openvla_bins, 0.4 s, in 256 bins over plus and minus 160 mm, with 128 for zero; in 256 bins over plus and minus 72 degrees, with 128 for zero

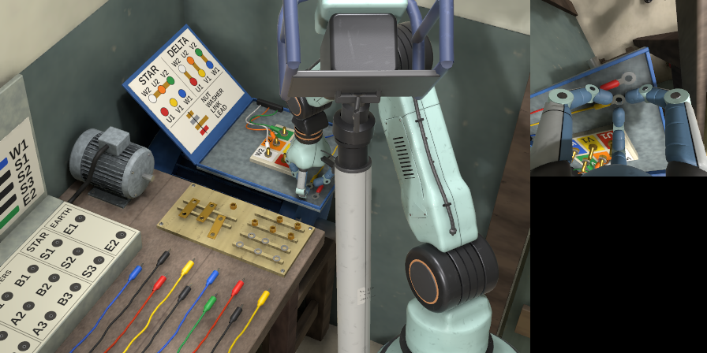R 97 23 1964, 3 73 68, -98 16 -12, 22, tips 0 -18 131, 16 9 133, -17 10 132. Base. Camera 1344, 2 -74 -67

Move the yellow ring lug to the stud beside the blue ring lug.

128 129 128 128 128 128 22 128 134 127 124 125 128 131 126 128 128 128 128
